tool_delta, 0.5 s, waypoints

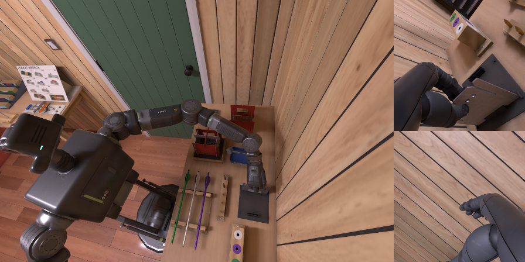R -217 530 -72, 49 -11 87, 84 -19 -50, 96, tips 15 -12 123, 21 106 124, 4 106 125, -13 107 122, -28 104 102. L 119 876 250, 24 96 -15, 22 10 97, 0, tips 15 -39 124, 24 -52 126, 6 -52 125, -10 -43 56, -22 -42 50. Base. Camera 981, -15 82 55, 98 17 0

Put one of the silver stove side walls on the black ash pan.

R500500501500500500500 L499500498500500500505t500503500i500496500m500496500r500501500l500500500 B500500500
